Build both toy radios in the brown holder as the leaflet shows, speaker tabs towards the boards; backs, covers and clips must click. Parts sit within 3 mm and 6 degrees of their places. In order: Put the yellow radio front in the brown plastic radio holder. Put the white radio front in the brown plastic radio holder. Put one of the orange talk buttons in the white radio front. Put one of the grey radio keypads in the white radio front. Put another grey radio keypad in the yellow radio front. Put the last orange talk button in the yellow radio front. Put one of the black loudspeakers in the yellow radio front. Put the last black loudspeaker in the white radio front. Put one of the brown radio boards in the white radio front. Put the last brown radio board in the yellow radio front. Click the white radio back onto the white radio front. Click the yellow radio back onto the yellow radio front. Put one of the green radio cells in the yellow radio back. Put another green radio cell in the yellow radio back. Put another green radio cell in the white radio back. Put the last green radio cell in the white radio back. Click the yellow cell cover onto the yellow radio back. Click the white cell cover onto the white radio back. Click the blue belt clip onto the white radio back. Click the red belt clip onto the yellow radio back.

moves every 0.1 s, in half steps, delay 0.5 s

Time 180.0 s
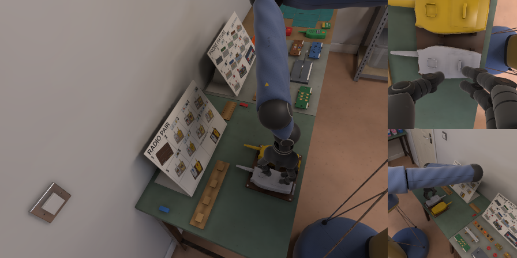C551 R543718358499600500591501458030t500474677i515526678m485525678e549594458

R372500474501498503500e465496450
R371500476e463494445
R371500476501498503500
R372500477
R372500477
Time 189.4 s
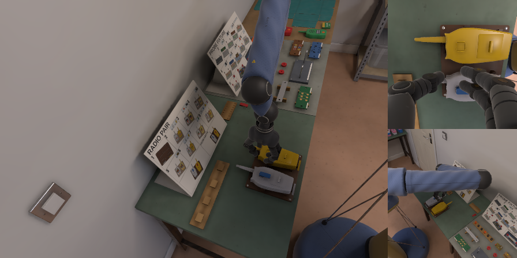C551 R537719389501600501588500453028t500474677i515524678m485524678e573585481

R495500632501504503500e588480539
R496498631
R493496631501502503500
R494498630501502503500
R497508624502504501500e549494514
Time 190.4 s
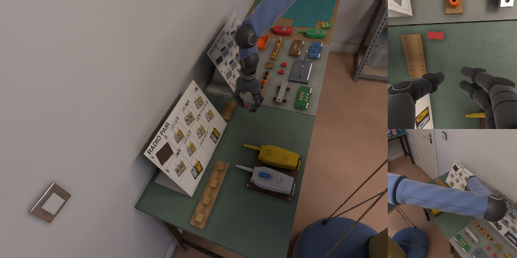C551 R533719460499600500586501448028t500474677i515524678m485524678e616575502

R502518496
hold
hold
hold
hold
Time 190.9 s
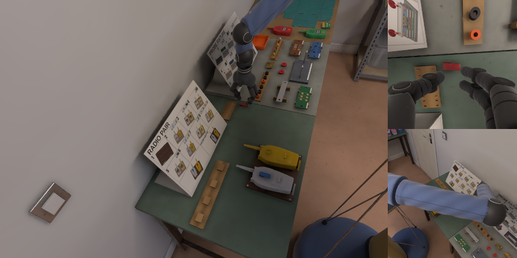C551 R532731475500600500585500447028t500474677i515524678m485524678e615579501

hold
hold
R499496497
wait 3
R502508496
R504520497501500503500
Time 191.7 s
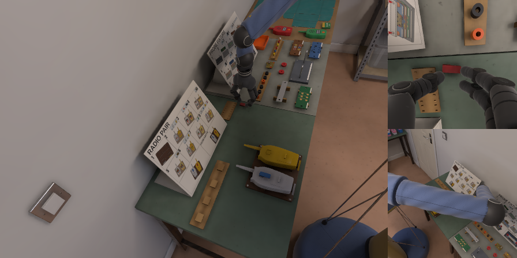C551 R532733475499600501585501447028t500474677i515524678m485524678e615580501

R503522499
R501514498
R499506497
hold
hold
hold
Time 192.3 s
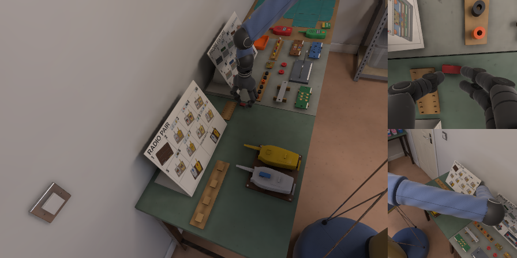C551 R532736475498600501585502447028t500474677i515524678m485524678e614582501

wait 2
R502498496t500506500i500495500m500495500
hold
Rt500506499i500495500m500495500
Rt500506500i500494500m500495500
Rt500501500i500494500m500496500
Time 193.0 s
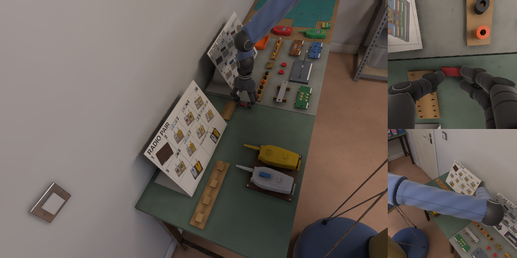C551 R532737475498600501585502447028t500474677i515524678m485524678e614582501

Rt500503499i500498499m500499500
Rt500506497i500496498m500499499
Rm500499499
R503488499
R504466497
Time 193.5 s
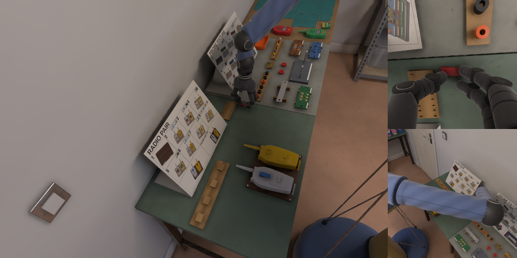C551 R532737475498600501585502447018t500479678i515521679m485517678e614582501

R503436490500498500500e514470507
R505410478e518458509
R511410449500498500500
R521432412499496497500
R525462387499494497500
R524484375499494497500
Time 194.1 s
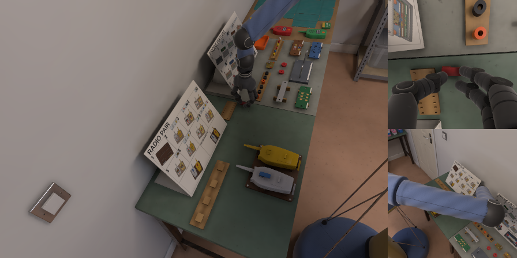C551 R532731474498600501585502448017t500480676i515522679m485516677e616579502

R528496372499494497500e455508488
R529498371499494497500
R529496371499494497500
R530498372499494497500
R530498372499494497500e429520472
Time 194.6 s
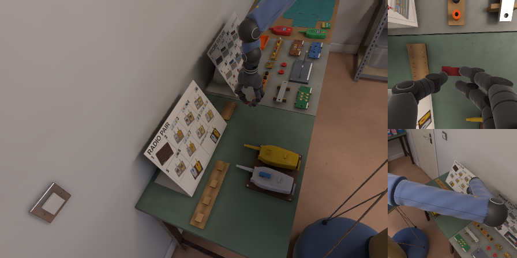C551 R536717456498600501587502451017t500480676i515522679m485516677e618574503

R528498372498494499500e422520464
R527498374e421522461
R526502385498496499500e425526459
R522506405
R518514426499498497500
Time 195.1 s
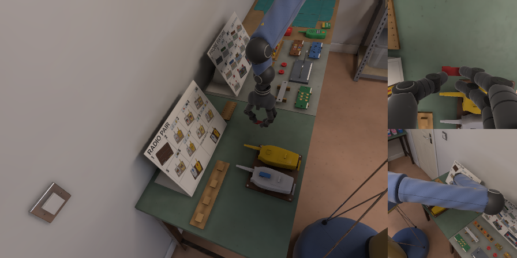C551 R544717420499600501590501456017t500480676i515522679m485516677e599579496

R513520453
R506520476
R503516490
hold
hold
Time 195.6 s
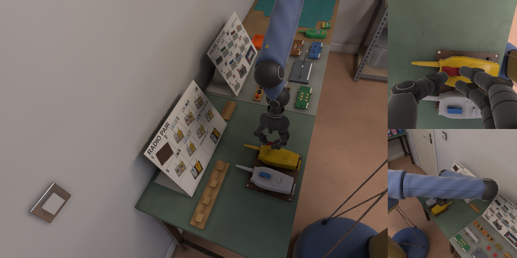C551 R549719393500600500591500458017t500480676i515522679m485516677e579586485

hold
R501506498502504501500
R498516499504506502500
R499518497504506502500
R499514497
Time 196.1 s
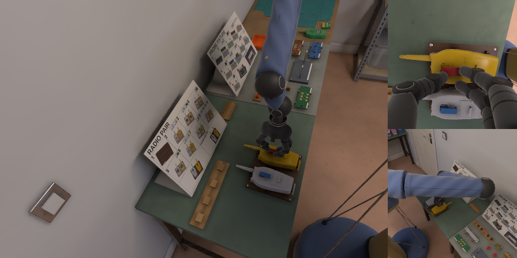C551 R550723390501600500591499459017t500480676i515522679m485516677e576589483

R502512496
R504514497
R504518497
R504518497
hold
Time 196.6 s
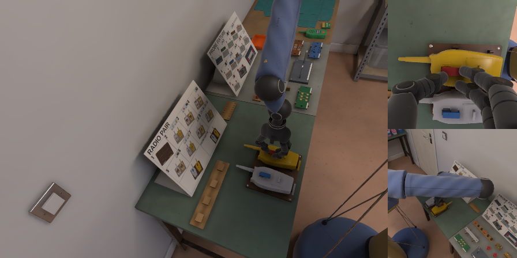C551 R549725390500600502589501455016t500481676i515523679m485516677e575591482

R504516497
R504508497
R504498497
R504496497
Re503492504
hold
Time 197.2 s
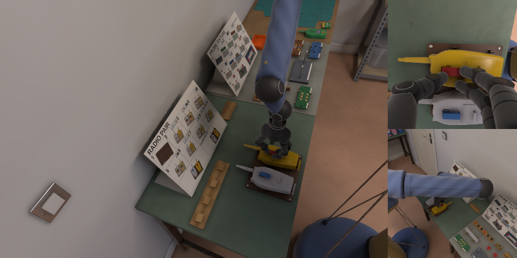C551 R550726390500600502589501455017t500480676i515523678m485516677e575592481

R502498496
hold
hold
Rt500500499i500498499m500504500
Rt500492500i500505500m500511501
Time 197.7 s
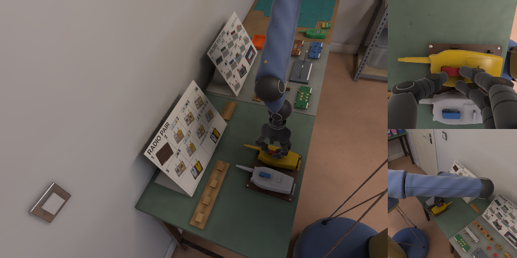C551 R550726390500600502589501455017t500480676i515522678m485516677e574591481

Rt500486500i500510500m500516501
Ri500511500
Ri500507500
Rm500503500
hold
R501494498
R502474496
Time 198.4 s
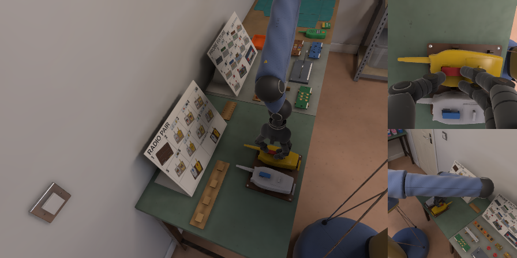C551 R550726390500600502589501455036t500470676i515529678m485528678e574591481

R501450494
R496422478
R491404457501500498500
R482404434e436448462
R479416419e418448442
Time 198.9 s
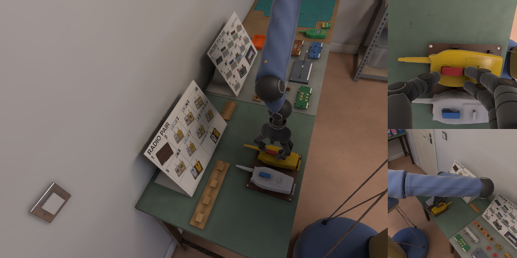C551 R550724390500600502589501455044t500466676i515533678m485533678e575590482

R481434418e413434437
R486450432e427436440
R491464452
R495476470
R499486484
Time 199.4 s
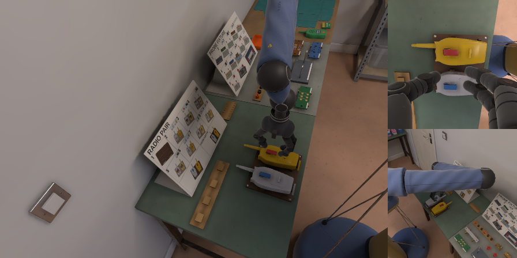C551 R547704380499600501589501455045t500466676i515533678m485533678e567580478

hold
hold
hold
hold
hold
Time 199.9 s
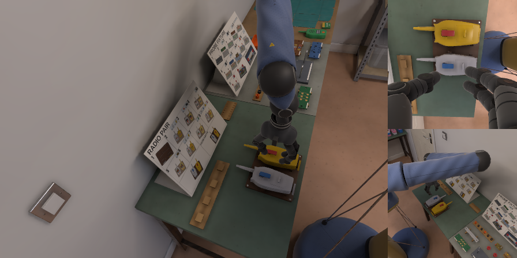C551 R544694367500600502589501455045t500466676i515533678m485533678e550568464

hold
hold
hold
hold
hold
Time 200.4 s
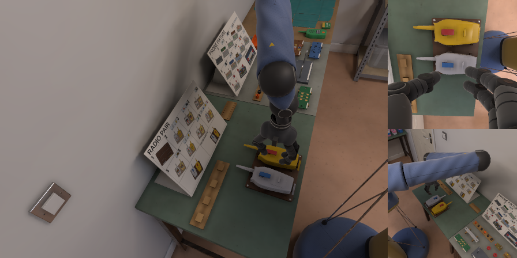C551 R544694367500600502589501455045t500466676i515533678m485533678e550568464

hold
hold
hold
hold
hold
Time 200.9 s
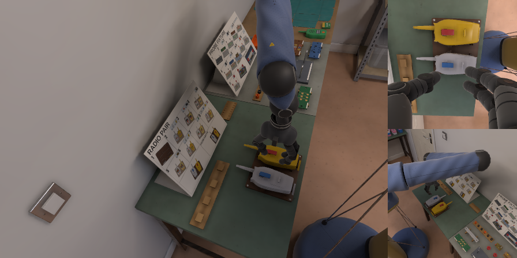C551 R544694367500600502589501455045t500466676i515533678m485533678e550568464

hold
hold
hold
hold
hold
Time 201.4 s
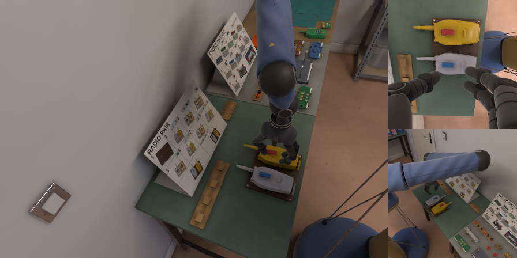C551 R544694367500600502589501455045t500466676i515533678m485533678e550568464

done
